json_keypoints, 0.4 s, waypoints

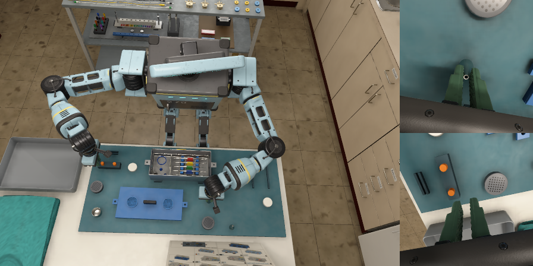R 407 -396 165, 1 0 -100, 100 0 1, 12. L 531 125 50, 0 -1 -100, -1 -100 1, 11. Base. Camera 892 14 1358, -48 4 -88, -2 100 5
{"right": {"points": [405.8, -395.7, 285.2, 390.6, -396.0, 165.1, 423.0, -395.9, 165.3]}, "left": {"points": [530.8, 125.6, 169.9, 530.9, 109.3, 50.0, 531.3, 140.1, 49.8]}, "base": [0.0, 0.0, 0.000]}

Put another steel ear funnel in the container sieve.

{"right": {"points": [405.9, -395.5, 285.2, 390.7, -395.8, 165.1, 423.1, -395.7, 165.4]}, "left": {"points": [462.6, 17.6, 248.6, 462.9, 3.1, 128.8, 463.3, 30.2, 128.5]}}
